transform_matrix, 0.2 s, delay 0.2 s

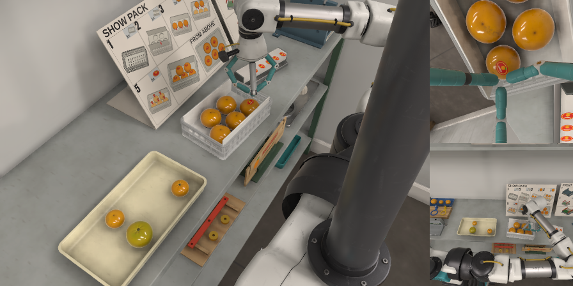R 404 -457 905, -12 0 -99, 60 -79 -7, 12, tips 0 -11 167, 12 7 170, -11 6 168. Base. Camera 15 230 1628, 39 -52 -76, -79 -61 1
matrix: 0.788 0.603 -0.123 0.404 0.608 -0.794 -0.005 -0.457 -0.101 -0.071 -0.992 0.905; gripper: 0.012; thumb: 0.000 -0.011 0.167; index: 0.012 0.007 0.170; middle: -0.011 0.006 0.168
base: 0.000 0.000 0.000

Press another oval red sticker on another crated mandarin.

matrix: 0.145 0.989 -0.005 0.448 0.989 -0.145 -0.017 -0.537 -0.017 -0.002 -1.000 0.907; gripper: 0.009; thumb: 0.000 -0.011 0.168; index: 0.010 0.006 0.168; middle: -0.010 0.005 0.167
